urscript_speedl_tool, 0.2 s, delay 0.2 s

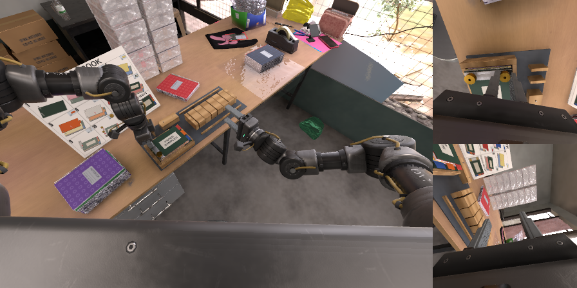R 45 492 434, -66 0 75, 0 -100 0, 60. L -274 592 372, 0 100 0, -42 0 91, 21. Base. Camera 1427, 0 85 52, 100 0 0

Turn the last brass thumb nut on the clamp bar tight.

speedl(in_tool([0.000, 0.000, 0.000, 0.00, 0.00, 0.00]), a=5) # right
rq_move(116) # right
speedl(in_tool([0.001, 0.004, 0.000, 0.00, -0.01, 2.24]), a=5) # left
rq_move(255) # left
set_base([0.000, 0.000, 0.00])
